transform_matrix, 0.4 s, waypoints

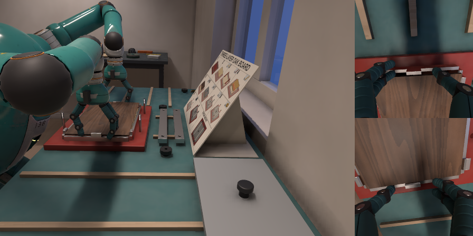R 342 -159 872, 0 -3 -100, 98 -19 1, 72, tips 0 -45 146, 12 44 147, -12 44 147. L 366 162 871, -1 2 -100, 98 -19 -1, 72, tips 0 45 146, 12 -44 147, -12 -44 147. Base. Camera 492 -827 1178, 12 92 -36, 99 -12 4
right matrix: 0.187 0.982 0.003 0.342 0.982 -0.187 -0.026 -0.159 -0.025 0.007 -1.000 0.872; gripper: 0.072; thumb: 0.000 -0.045 0.146; index: 0.012 0.044 0.147; middle: -0.012 0.044 0.147
left matrix: 0.191 0.982 -0.006 0.366 0.982 -0.191 0.017 0.162 0.016 -0.009 -1.000 0.871; gripper: 0.072; thumb: 0.000 0.045 0.146; index: 0.012 -0.044 0.147; middle: -0.012 -0.044 0.147
base: 0.000 0.000 0.000

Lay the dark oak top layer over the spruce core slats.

right matrix: 0.201 0.980 0.006 0.343 0.980 -0.201 -0.006 -0.160 -0.005 0.007 -1.000 0.873; gripper: 0.073; thumb: 0.000 -0.047 0.145; index: 0.012 0.042 0.147; middle: -0.012 0.044 0.146
left matrix: 0.199 0.980 0.003 0.366 0.980 -0.199 -0.004 0.160 -0.003 0.003 -1.000 0.871; gripper: 0.074; thumb: 0.000 0.047 0.146; middle: -0.012 -0.043 0.147
